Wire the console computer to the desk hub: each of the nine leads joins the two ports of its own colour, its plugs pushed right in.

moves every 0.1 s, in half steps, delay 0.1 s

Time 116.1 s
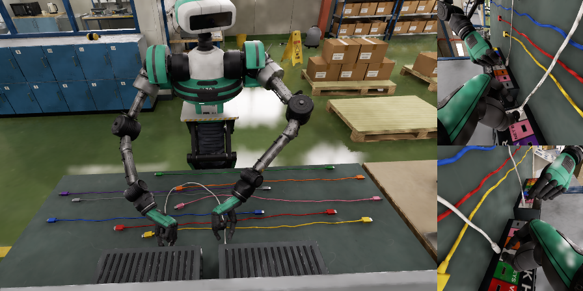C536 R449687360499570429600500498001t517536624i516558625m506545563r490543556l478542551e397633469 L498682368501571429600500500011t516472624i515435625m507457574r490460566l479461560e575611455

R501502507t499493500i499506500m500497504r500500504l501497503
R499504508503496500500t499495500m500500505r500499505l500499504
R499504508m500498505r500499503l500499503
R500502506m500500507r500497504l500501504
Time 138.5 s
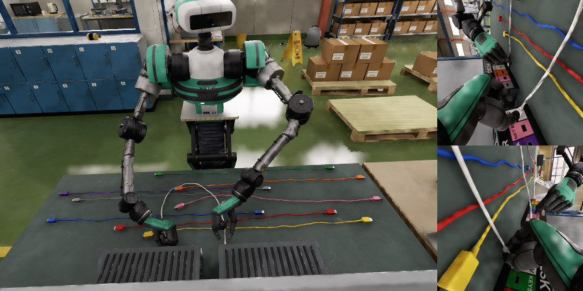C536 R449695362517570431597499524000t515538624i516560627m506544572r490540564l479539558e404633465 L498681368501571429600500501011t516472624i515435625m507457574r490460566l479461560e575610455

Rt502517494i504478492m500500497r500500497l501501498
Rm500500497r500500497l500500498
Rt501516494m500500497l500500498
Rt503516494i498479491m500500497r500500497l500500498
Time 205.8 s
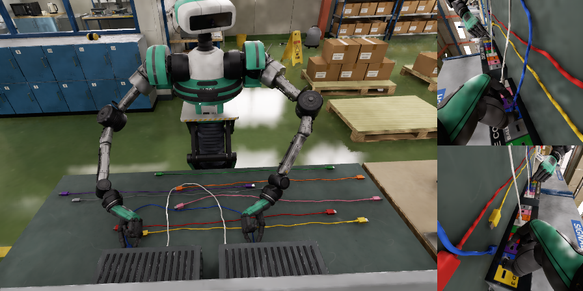C536 R416688366501559419600500501012t515527624i515566626m506543574r490540566l479539559e380626479 L524687367501559419600500501008t515470625i516437626m506457574r490460566l479461560e587610463

hold
hold
Lt500496500i500503500
L499498498t500494500i500505500
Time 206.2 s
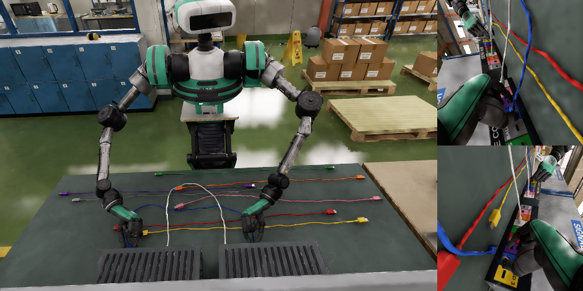C536 R416688366501559419600500501012t515527624i515566626m506543574r490540566l479539559e380626479 L524687367501559419600499501007t515469625i516437626m506457574r490460566l479461560e587611463

Lt500494500i500506500
Lt500494500i501506500
L502500499t500494500i501506500
Lt500494500i501506500
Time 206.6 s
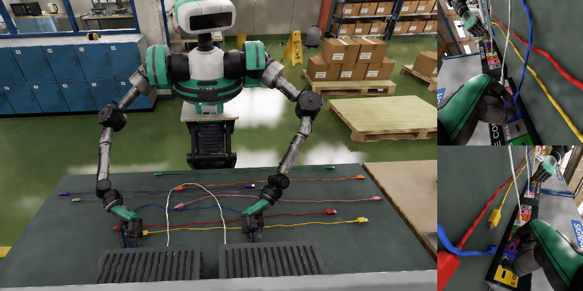C536 R416688366501559419600500501012t515527624i515566626m506543574r490540566l479539559e380626479 L524687367501559419600499501000t515462625i516444626m506457574r490460566l479461560e587610463

Lt500494499
L500500497t501489496i502510496m500500499r500500499l500499499
Lt501488496i502511496m500500498r500500498l500499498
L500500494m500500497r500500497
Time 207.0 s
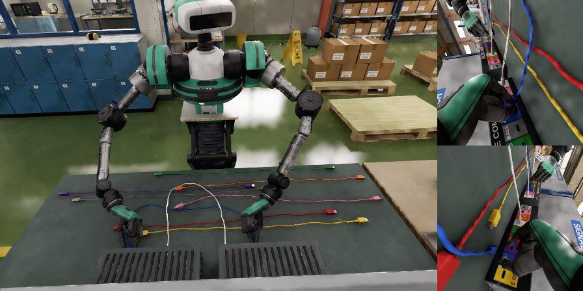C536 R416688366501559419600500501012t515527624i515566626m506543574r490540566l479539559e380626479 L524687367501559419600500501000t516461625i517445626m506457574r490460565l479461559e587610463

L500500494i501511497l500500498
L500500494m500500498
L501500492
L503498487
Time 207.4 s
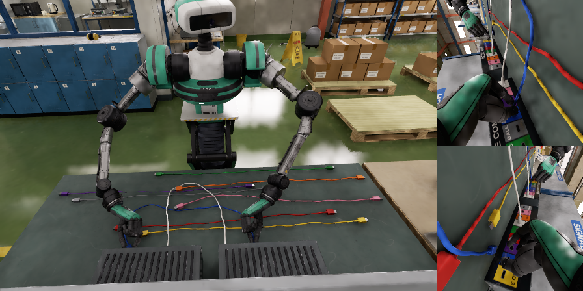C536 R416688366501559419600500501012t515527624i515566626m506543574r490540566l479539559e380626479 L524687367501559419600500501000t516462626i517447626m506457571r490460563l479461557e586610463

L504498486t500487496
L504498483
L506496482
L506496479
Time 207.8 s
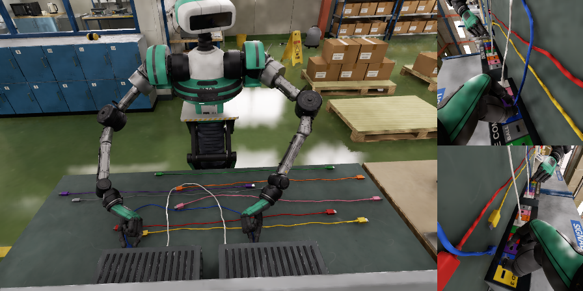C536 R416688366501559419600500501012t515527624i515566626m506543574r490540566l479539559e380626479 L524687367501559419600500501000t516462626i517447626m506457570r490460563l479461557e586610462

L505496478
hold
L506496479
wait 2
L506494476
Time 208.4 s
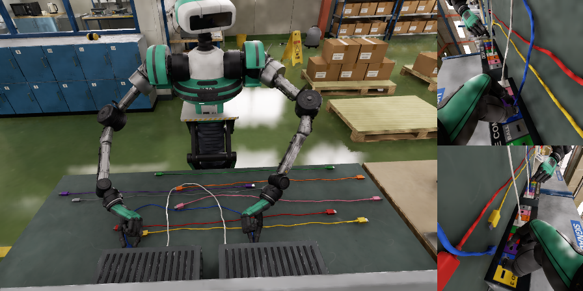C536 R416688366501559419600500501012t515527624i515566626m506543574r490540566l479539559e380626479 L524687367501559420600500501000t516462626i517447626m506457570r490460563l479461557e585609461

L506492476
L508492475
L509496477t497486496i501512496m500500499r500499499l500500499
L507504484t497489497i501510497
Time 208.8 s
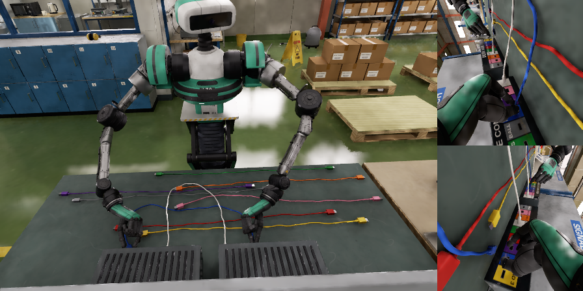C536 R416688366501559419600500501012t515527624i515566626m506543574r490540566l479539559e380626479 L524685365501559419600500501000t518460625i517447626m506457570r490460563l479461557e585608461

L505504481
hold
hold
hold
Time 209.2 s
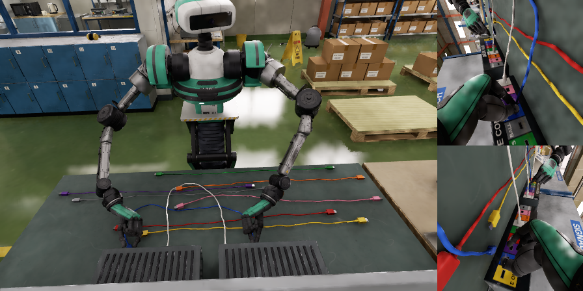C536 R416688367501559419600500501012t515527624i515566626m506543574r490540566l479539559e380626479 L524685365501559419600500501000t518460626i516447626m506457569r490459562l478461556e585608460

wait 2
L502502490t497491496i501508497m500500501l500500501
L499500496t497498498i500501499m500500502r500500502l500500502
L499502498t497507499i499493500m500500504r500501503l501501502
Lt497509499i499488500m500500504r500501503l501501502
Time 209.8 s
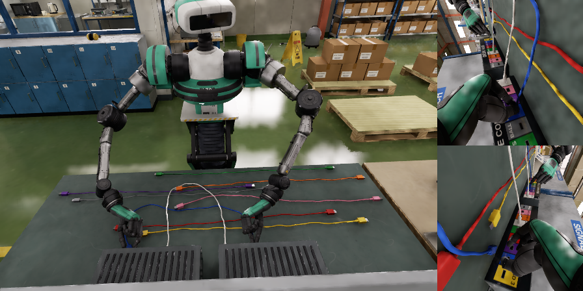C536 R416688366501559419600500501012t515527624i515566626m506543574r490540566l479539559e380626479 L524685365501559419600500501000t518462625i516447626m506457572r490459564l479461558e586608461

L500500497t497509500i499487499l500500502
L499498498t498507500i499488499r500500501
L499496508t499502500i499494499
L500490518i499500500
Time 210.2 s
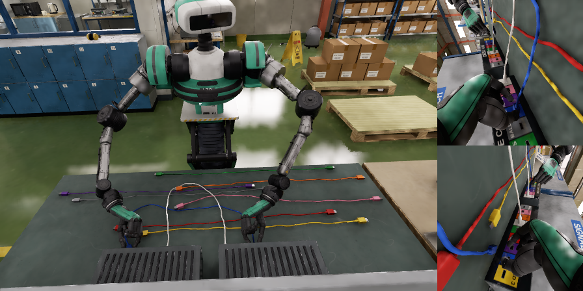C536 R416688366501559419600500501012t515527624i515566626m506543574r490540566l479539559e380626479 L524685365501559419600500501010t515471624i515435625m507457574r490460565l478461559e585609461

L500482521t500499500i500502501
L500476518i500503501
L499482508
L500492503
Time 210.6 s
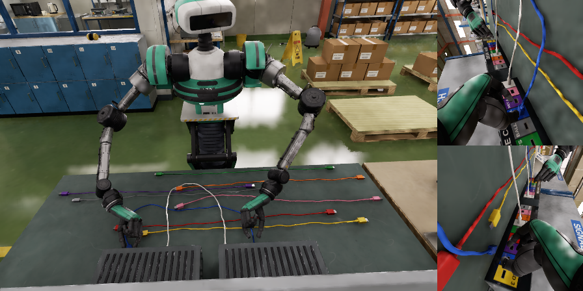C536 R416688366501559419600500501012t515527624i515566626m506543574r490540566l479539559e380626479 L524681369501559419600500501009t515470624i515436625m507457574r490460566l478461560e589608465

hold
hold
L500500500i500499500
hold
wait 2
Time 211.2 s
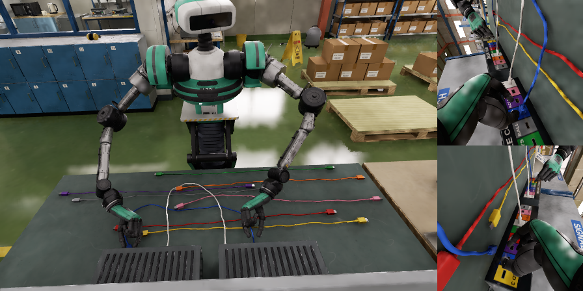C536 R416688366501559419600500501012t515527624i515566626m506543574r490540566l479539559e380626479 L524681369501559419600499501009t515470624i515436625m507457574r490460566l478461560e590608465

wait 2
L500498503
L500490518506502500500
L500480537511502501500
L501458548511500501500
L505442556
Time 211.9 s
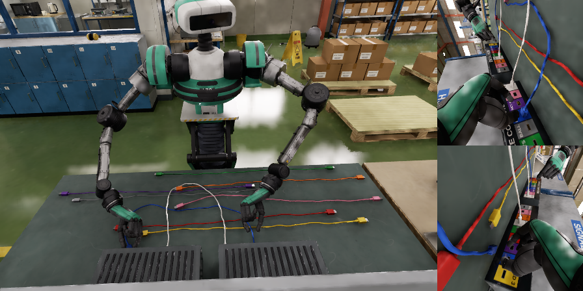C536 R416688366501559419600500501012t515527624i515566626m506543574r490540566l479539559e380626479 L524677376501563422600500501009t515470624i515436625m507457574r490460566l478461560e594602467

L523436556503500500500
L543440555
L560450549
L564460543
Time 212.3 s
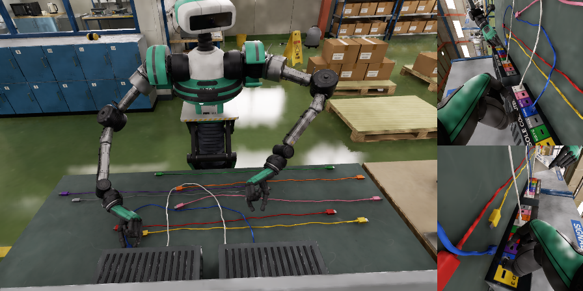C536 R416688366501559419600500501012t515527624i515566626m506543574r490540566l479539559e380626479 L532664388501564423600500500009t515470624i515436625m507457574r490460566l478461560e604590478

L555472532
L541480523
L523490512
hold
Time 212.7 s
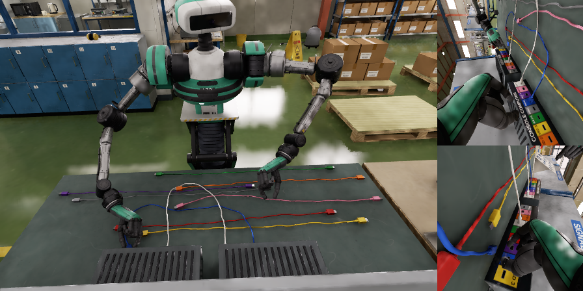C536 R416688366501559419600500501012t515527624i515566626m506543574r490540566l479539559e380626479 L541660393500564423600500501009t515470624i515436625m507457574r490460566l478461560e607582483

hold
hold
Re496490495
Re492480491
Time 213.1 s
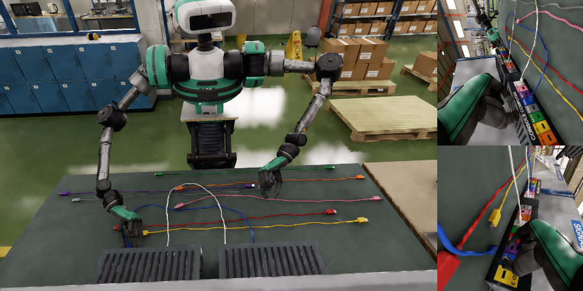C536 R416688366501559419600500501012t515527624i515566626m506543574r490540566l479539559e380626479 L541660393501564423600500501009t515470624i515436625m507457574r490460566l478461560e607581484

R500498500e490474488
R501500502e490474488
Re491474486
Re493474485 L500498500
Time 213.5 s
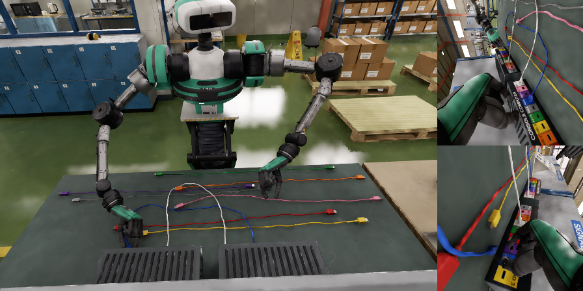C536 R416688366501559419600500501012t515527624i515566626m506543574r490540566l479539559e378621477 L541660393501564423600500501009t515470624i515436625m507457574r490460566l478461560e607581483

Re494476484
Re496478485
R500500500
hold
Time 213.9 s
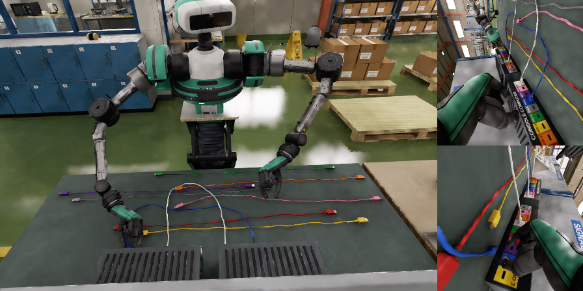C536 R416688366501559419600500501012t515527624i515566626m506543574r490540566l479539559e377616474 L541660393501564423600500501009t515470624i515436625m507457574r490460566l478461560e607580484

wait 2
Rt500496500i500504500
Rt500494500i500506500
Rt500495500
hold
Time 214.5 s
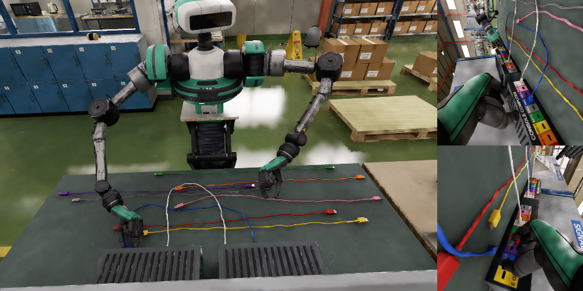C536 R416688366501559419600500501019t515523624i515570626m506543574r490540566l479539559e377615473 L541660393501564423600500501009t515470624i515436625m507457574r490460566l478461560e607580483

hold
hold
R498500501503498500500
R495502504506490500500
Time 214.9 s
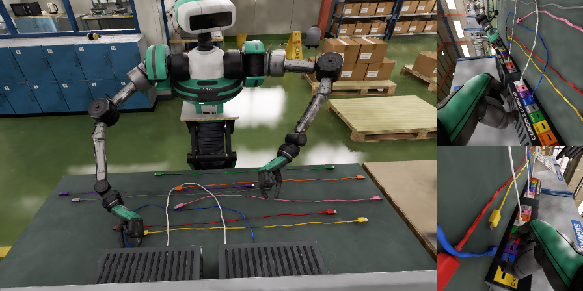C536 R416688366501560420600500502021t515522624i515572626m506543574r490540566l479539559e377615473 L541660393501564423600500501009t515470624i515436625m507457574r490460566l478461560e607580484

R494504505507484502500e508502491
R491504505510482502500e512506490
R491506508511480501500e516506484
R491504505511480501500e520506480
